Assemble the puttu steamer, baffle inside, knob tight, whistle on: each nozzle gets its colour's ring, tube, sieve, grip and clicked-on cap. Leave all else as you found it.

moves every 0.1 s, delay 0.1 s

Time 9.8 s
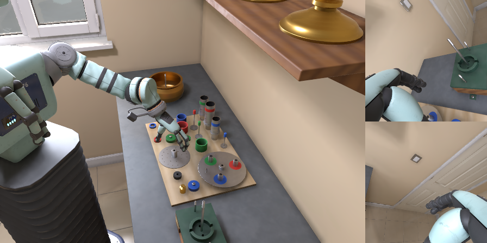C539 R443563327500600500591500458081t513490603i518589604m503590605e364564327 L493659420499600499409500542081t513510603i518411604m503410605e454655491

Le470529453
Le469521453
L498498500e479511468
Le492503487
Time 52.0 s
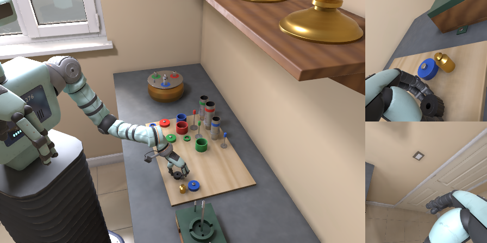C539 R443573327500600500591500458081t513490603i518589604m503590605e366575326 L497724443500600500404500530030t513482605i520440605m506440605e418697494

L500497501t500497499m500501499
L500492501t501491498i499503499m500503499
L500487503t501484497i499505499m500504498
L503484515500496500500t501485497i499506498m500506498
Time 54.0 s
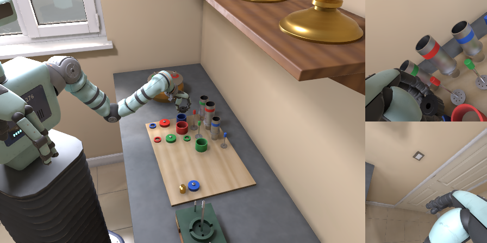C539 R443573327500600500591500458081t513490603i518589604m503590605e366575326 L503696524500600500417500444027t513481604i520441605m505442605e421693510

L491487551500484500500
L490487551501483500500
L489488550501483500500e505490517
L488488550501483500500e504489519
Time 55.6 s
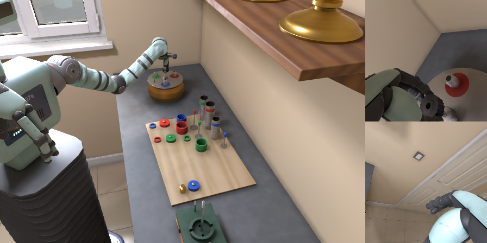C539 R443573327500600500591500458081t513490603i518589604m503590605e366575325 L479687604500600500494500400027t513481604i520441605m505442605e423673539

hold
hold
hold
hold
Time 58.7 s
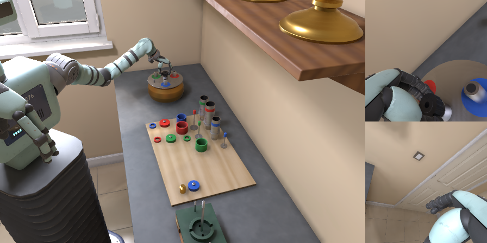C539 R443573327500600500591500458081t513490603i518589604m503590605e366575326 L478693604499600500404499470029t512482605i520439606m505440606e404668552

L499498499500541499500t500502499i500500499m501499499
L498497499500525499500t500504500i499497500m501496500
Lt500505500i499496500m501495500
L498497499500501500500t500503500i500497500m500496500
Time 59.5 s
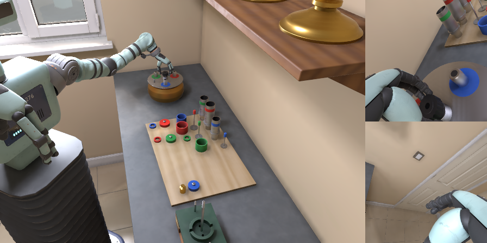C539 R444573327500600500591500458081t513490603i518589604m503590605e366575325 L478693604501600500401501515038t512486604i520436605m506436605e410660555

L498498498501451495500
L499498498502449496500e494529479
L500498498502447497500
L501498498501445498500
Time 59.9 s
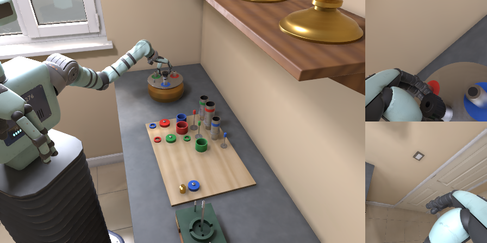C539 R443573327500600500591500458081t513490603i518589604m503590605e366575326 L477692604506600504416508446037t512486604i520436605m506436605e401675548

L500499499501444500500
L500498500500444501500
L500498500498445501500
L500498500497447501500
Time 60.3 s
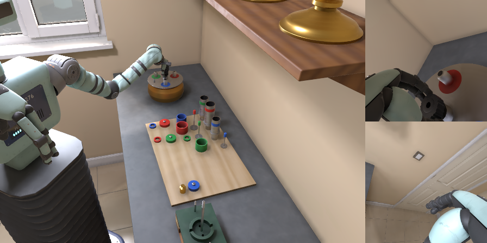C539 R444573327500600500591500458081t513490603i518589604m503590605e366575326 L478692604502600509485509402037t512486604i520436605m506436605e418679537

L499497500496449500500
L498498499495453499500
L498498499496459498500t500497500i500502500m500502500
L498498499497475499500t500495500i500504500m500505500
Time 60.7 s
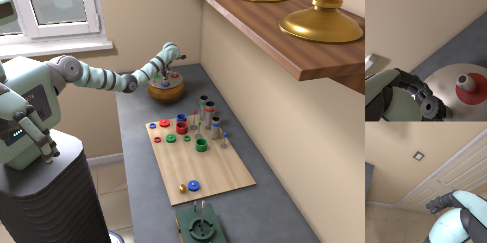C539 R444573327500600500591500458081t513490603i518589604m503590605e366575325 L478692605499600503559502419037t512485604i520436605m506436605e440664532

Li500504500
L499498499500499500500t500496500i500502500m500502500
Lt501489498i500504500m500503499
Lt502482495i499507498m499507497
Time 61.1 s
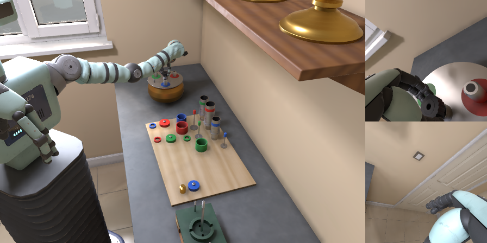C539 R443573327500600500591500458081t513490603i518589604m503590605e365575325 L478692604500600500575500434030t513482605i520440605m506440605e445654534

L499498499500503500500t502481495i499508498m499508497
L498498499500519500500i499510498m500510497
L498498500500536500500t501484496i499509498m500509498e476545494
L498498500500545500500
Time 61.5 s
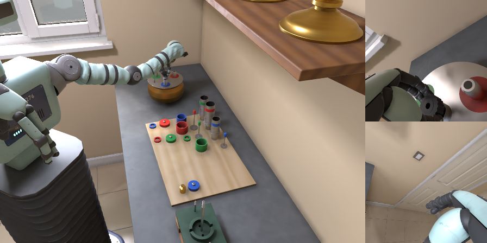C539 R444573327500600500591500458081t513490603i518589604m503590605e366575325 L478692604500600500567500425027t513480604i520440605m505441605e443659532

L498498499499549500500t500486496i499507498m500507498
L498499500499552500500t500489497i499505499m500505498e456527513
L498499500500555500500t499491498m500504499
L498498499500556499500t499491498i500504499
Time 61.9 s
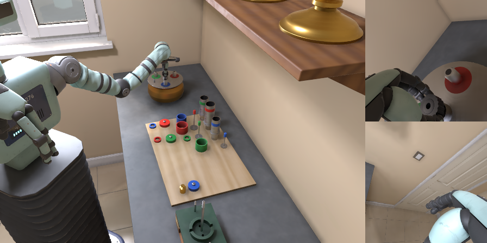C539 R443573327500600500591500458081t513490603i518589604m503590605e366575326 L478692604499600500500500400027t513480604i520441605m505441605e426676535

L498499499499556499500t499490498i500506499m500505499
L498499500499555500500
L498499500499554500500t500490498
L498498500499553499500
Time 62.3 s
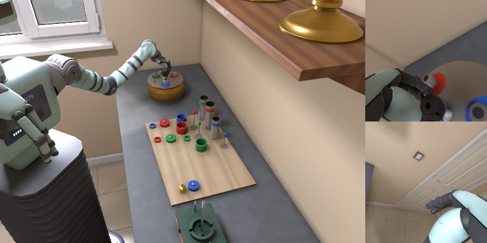C539 R443573327500600500591500458081t513490603i518589604m503590605e366575326 L478693604499600500425500434027t513480604i520440605m505440605e410676544

L498498500499551499500
L498499500499548499500
L499498500499542499500t500494499i499504499m501504499
L498498499500525500500t500498500i500501500m500501500
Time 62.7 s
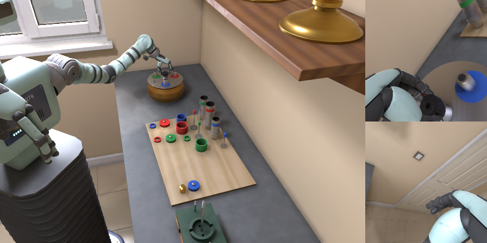C539 R444573327500600500591500458081t513490603i518589604m503590605e366575326 L478693604500600500400500505027t513480604i520440605m505440605e411664553

L498498499500509500500t500501500i500499500m500499500
Lt500501500i500498500m500499500
L498498499t500502500i500498500m500498500
Lt500502500i500498500m500497500
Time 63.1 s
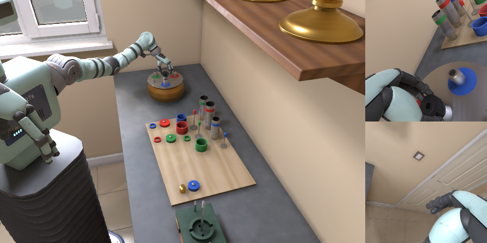C539 R444573327500600500591500458081t513490603i518589604m503590605e366575326 L478693604500600499404501528030t513482604i520439605m505439605e415656555

Lt500502500i500498500
hold
L499498500500496500500t500502500
L499498500500481498500
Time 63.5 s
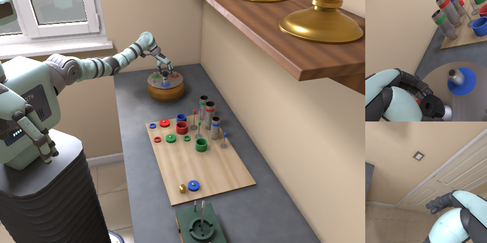C539 R444573327500600500591500458081t513490603i518589604m503590605e366575326 L478693604500600500404500527035t512484604i520437605m505436605e415656555

L498499499500465496500e478542485
L497498498501455495500
L498498498501451495500e485538476
L499498498502448495500
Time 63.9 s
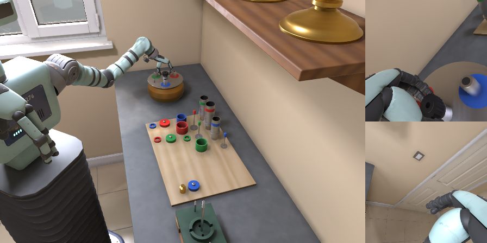C539 R443573327500600500591500458081t513490603i518589604m503590605e366576326 L478693604505600502404505472036t512485604i520436605m505436605e407671550

L500498498502446497500m501500500e512524472
L500499499501445499500
L501499499500444500500
L501498499500444501500
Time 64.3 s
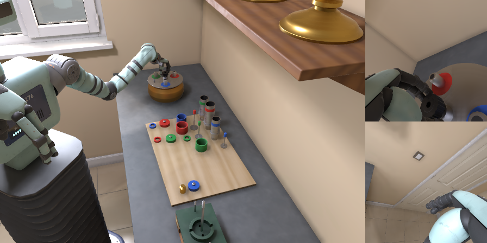C539 R443573327500600500591500458081t513490603i518589604m503590605e366575326 L478693604505600508455509411036t512485604i520436605m506436605e412681538

L500497500499446501500
L499497500497447501500
L499498500496449500500
L499498499496453499500
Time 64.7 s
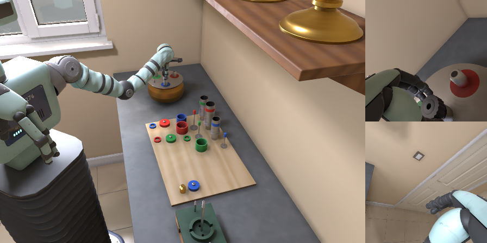C539 R444573327500600500591500458081t513490603i518589604m503590605e366575326 L478693604499600505535505406036t512485604i520436605m506436605e434674529

L498498499496458498500t500497500i500503500m500503500
L499497499497475499500i500501500m500501500
L499497499t501491499i499504500m499504499
L498498499500499500500t500497500i500503500m500503500
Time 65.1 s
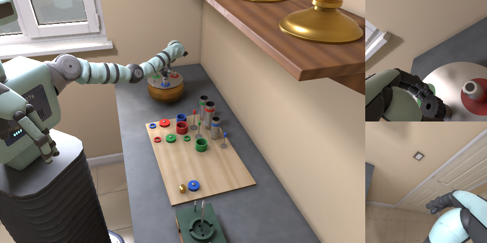C539 R444573327500600500591500458081t513490603i518589604m503590605e365575325 L478692604500600500575500434032t513483604i520438605m506438605e446654532

Lt500494499i500503499m500504499
Lt501486497i499506499m500506499
L499498499500503500500t502480494i499509498m499508497
L499498500500519500500e490527493
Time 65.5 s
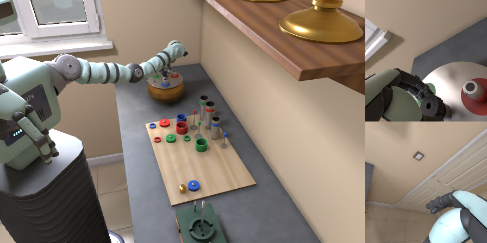C539 R444573327500600500591500458081t513490603i518589604m503590605e365575325 L478692604499600500575501434027t513480604i520440605m505440605e446653532

L498498500499536499500t501482495i499510498m500509497
L498498499499545499500t501484496i499509498m500508498
L498498500500549500500t501485496i499508498m501507498e464539502
L498498500500552500500t500487497i499507499m500506499
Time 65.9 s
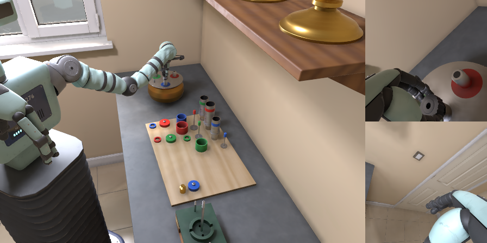C539 R444573327500600500591500458081t513490603i518589604m503590605e366575325 L478692604500600500530500404026t513480604i520440605m505441605e439669529

L498499499500555500500t500489498i499506499m500505499
L498499499500556500500t499491498i499505499m500504499
L498499500499556499500t499493498i499504499e464502524
L498499500499555499500t499495499m501503499
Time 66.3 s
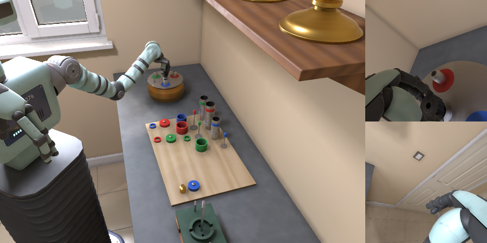C539 R443573327500600500591500458081t513490603i518589604m503590605e366575326 L478693604499600500449500414027t513480604i520440605m505440605e422679535

L498499500499555499500
L498499500499553500500t499492498i500505499m500504498
L498499499499551500500t500488497i500507499m500506498
L499498499499548499500t500487497i499507499
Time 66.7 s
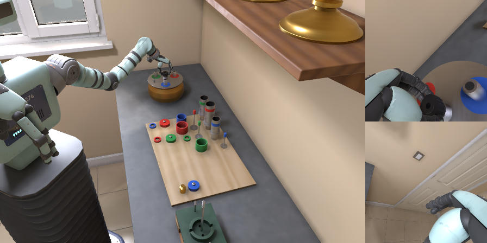C539 R443573327500600500591500458081t513490603i518589604m503590605e366575326 L478693604499600500402499478027t513480604i520440605m505440605e413673546

L499498499499542499500t500487497i499508499m500507499
L498498499500525499500
Li499507498
L498498499500501500500t500489498i499506499m500506499
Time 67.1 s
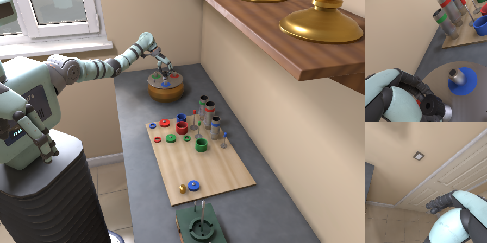C539 R444573327500600500591500458081t513490603i518589604m503590605e366575326 L478693605501600500404501527027t513480604i520440606m505441605e417658553

Lt500491498i499505499m500505498
Lt500492498i499504499m500504498
Lt500495499i500503499m500503499
Lt500498500i500501500m500501500
Lt500501500i500500501m500500501
Lt500501500i500499500m500499500
Lt500502500i500498500m500498500
Lt500502500i500498500m500498500
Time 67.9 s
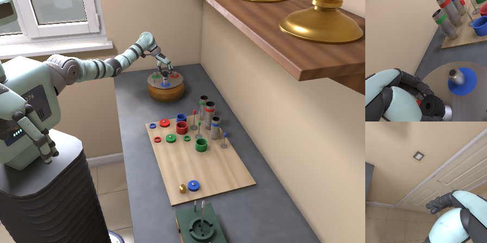C539 R444573327500600500591500458081t513490603i518589604m503590605e366575326 L478693604500600500404500527031t512482604i520438606m505439605e417658553

Lt500503500i500497500m500497500
hold
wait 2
L499498499500497500500
L499498500500482500500i500501500m501500500e495521491
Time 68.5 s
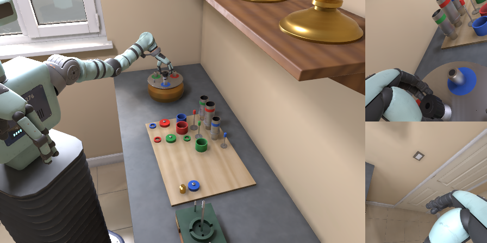C539 R444573327500600500591500458081t513490603i518589604m503590605e366575326 L478693604500600500404500527036t512485604i520435606m505436605e417658553

L499498500500465500500
L499498499500455500500
L498498498501451500500e493532479
L499498498500448500500
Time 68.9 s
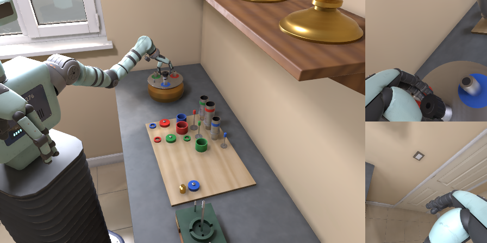C539 R443573327500600500591500458081t513490603i518589604m503590605e366575326 L478693605499600500404499472036t512485604i520436606m506436605e413670548

L500498499500447500500
L500499500500446500500t501500500
L499498499501445500500
L499497499501444500500
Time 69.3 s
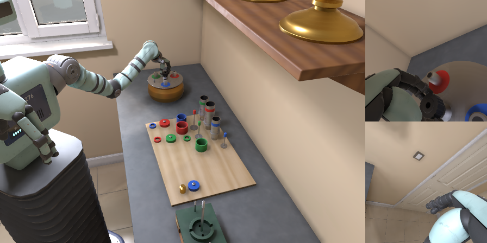C539 R444573327500600500591500458081t513490603i518589604m503590605e366575325 L478693604500600499454500411036t512485604i520436606m506436605e417678538

L500498499500445501500
L500498500500447501500
L499498500500449501500
L498498499500452501500
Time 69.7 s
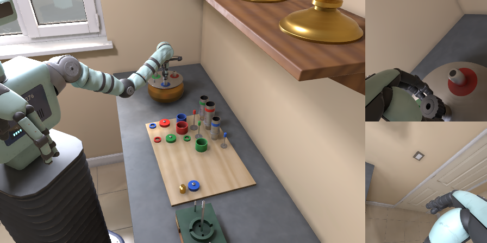C539 R444573327500600500591500458081t513490603i518589604m503590605e366575325 L478693604501600500535499406036t513485604i520436606m506436605e435672530

L498497499500458501500t500497500i500504500m500503500
L499497499500475501500t500498500i500502500m500502500
Lt500491499i499505499m500505499
Lt500497500i500502500m500504500
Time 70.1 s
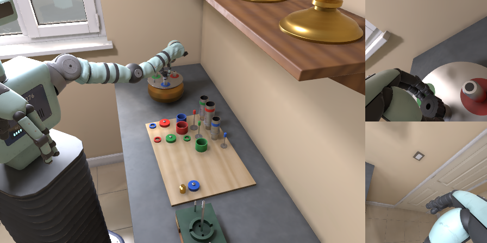C539 R444573327500600500591500458081t513490603i518589604m503590605e365575325 L478693604500600500575500434032t513483604i520439606m506438605e446654532

Lt500494499i499505499m500504499
Lt501487497i499508498m499506498
L498498499500503500500t501481495i499511497m499508497
L498498499500518500500t501483496i499510498
L498498499500535500500t501483496i499510498e480546490
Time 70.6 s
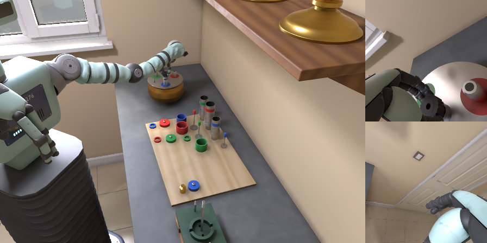C539 R444573327500600500591500458081t513490603i518589604m503590605e365575325 L478693604500600500574500433027t513481604i520441605m505441605e446654532

L498498499500545500500t501484496i499509498
L498498499500550500500t500486496i499508498m500506498
L498498499500552500500t500489498i499507499m500505499e459530509
L498499500499554500500t500491498m501504499
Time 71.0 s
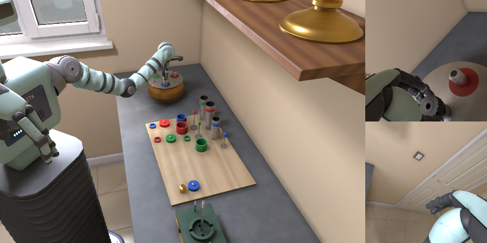C539 R444573327500600500591500458081t513490603i518589604m503590605e366575326 L478693604500600500520500402026t513480604i520441605m505441605e434673530

L498499500499556500500t499492498i499506499
L498499499499555499500t499493499m500503500
L498499500499555499500t499495499i499505499m500502499
L498499500499555499500t499496499i499505499m500503499
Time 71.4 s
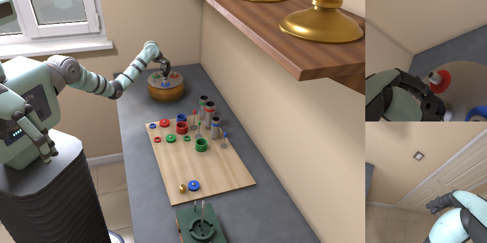C539 R443573327500600500591500458081t513490603i518589604m503590605e366575326 L478693604499600500440500420027t513480604i520440606m505440605e418679538

L498499500499553500500i499504499m500502499
L498499500499550500500i499505499
L498499500499547499500t500492499i499506499m500504500
L498498500499542499500t500493499i500505499m500503499
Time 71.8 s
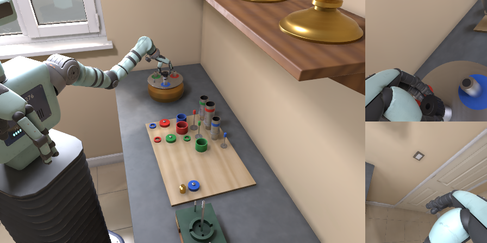C539 R444573327500600500591500458081t513490603i518589604m503590605e366575326 L478693604499600501401499487028t513481604i520440605m505440605e413669548

L498498500499525500500t500498500i500502500m500501500
L498498499500509500500t500501500i500499500m500499500
Lt500502500i500498500m500498500
Lt500502500i500498500m500498500
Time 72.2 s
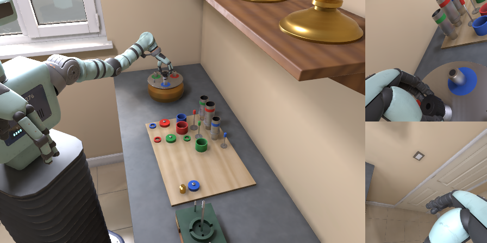C539 R444573327500600500591500458081t513490603i518589604m503590605e366575326 L478693604500600500404500528029t513482604i520440606m505440605e417657553

Lt500503500i500498500m500497500
Lt500502500
hold
L499498500500497500500i500498500
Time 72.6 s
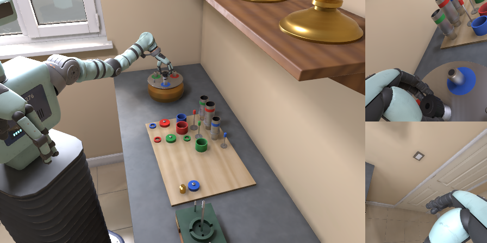C539 R443573327500600500591500458081t513490603i518589604m503590605e366575325 L478693604500600500404500528035t513484604i520437606m505437605e417658553

L499498500499481499500i500499500
L499498500500464498500t500501500e485540483
L498498499501455497500
L498498498501451497500e492536475
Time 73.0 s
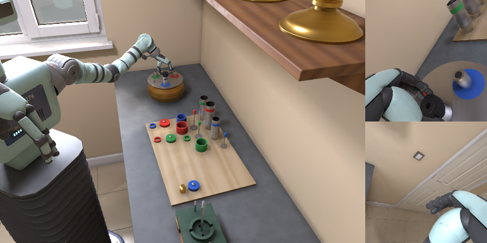C539 R444573327500600500591500458081t513490603i518589604m503590605e366575326 L478693605501600500400501499036t513485604i520436606m505436605e413667550

L499498498501449498500
L500499498501447498500
L500499499501445499500
L500498499500444500500
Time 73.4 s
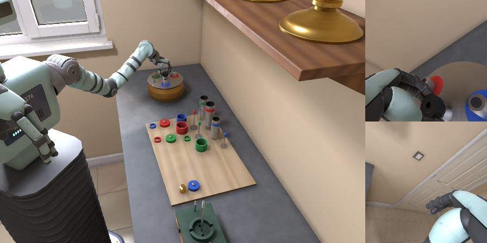C539 R443573327500600500591500458081t513490603i518589604m503590605e366575325 L478693604503600503429505430036t513485604i520436606m505436605e413679539

L500498499500445501500
L500498500499445501500
L500497500499447501500
L499497499498450501500
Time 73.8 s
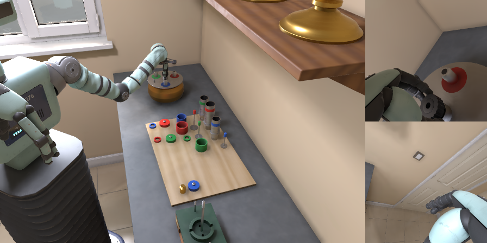C539 R444573327500600500591500458081t513490603i518589604m503590605e366575326 L478693604501600503506503400036t513485604i520436606m505436605e431676529

L498498499498453500500
L499498500498458499500t500497500i500504500m500503500
L499497499499475500500t500495500i500505500m500505500
L498497499500492500500t500497500i500502500m500501500
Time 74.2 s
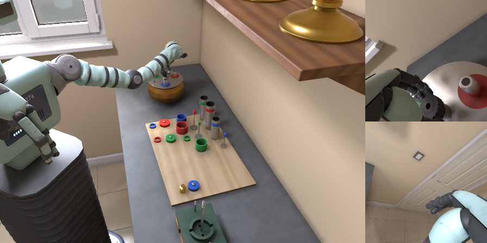C539 R444573327500600500591500458081t513490603i518589604m503590605e365575325 L478693605500600500570500429035t513485604i520437606m505437605e446657531

Lt500491499i499505499m500504499
Lt501484496i499508498m500506498
Lt502479494i499510497m500509497
L499498499499503500500t501482495m500507498
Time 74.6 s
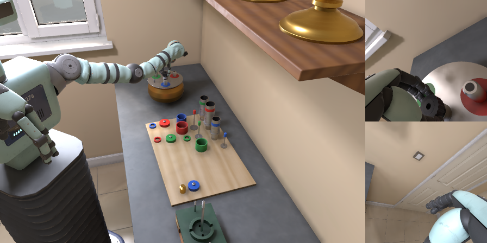C539 R444573327500600500591500458081t513490603i518589604m503590605e365575325 L478693604500600501575500434028t513481604i520440605m505441605e446654532

L498498499499518500500t501484496m500507498
L498498500500535500500t501486496i498509498e481545488
L498498499501545500500t501487497m500506499
L498498499500550500500t501488497i499507499m500504499
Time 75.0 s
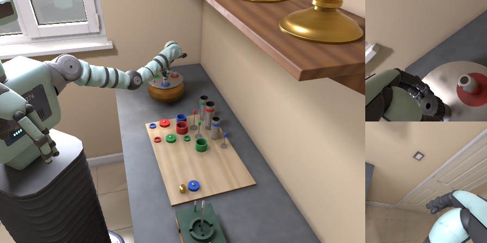C539 R444573327500600500591500458081t513490603i518589604m503590605e365575325 L478693604500600500555500416027t513480604i520441605m505441605e443664529

L498498500500553500500t500489498i499507499e462531508
L498499500500554500500t499490498i499506499m501503499
L498499499499555500500t499491498i499505499
L498499500499556499500t499493498m501502499e466503523
